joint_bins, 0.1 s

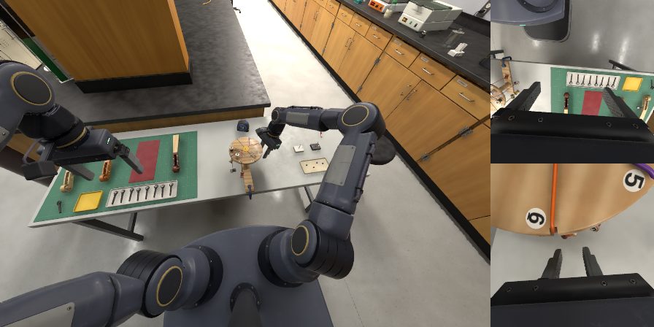R joints 23 56 29 79 -29 61 82, 533 -182 55, -13 32 -94, 92 38 0, 36. L joints -17 -12 -7 102 -21 93 10, 302 281 377, 0 0 -100, 0 100 0, 110. Torso joints 530. Camera 43 -11 731, 54 -9 -83, -16 -99 0

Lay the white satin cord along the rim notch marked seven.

120 117 124 131 124 131 135 83 128 128 128 128 128 128 128 255 128
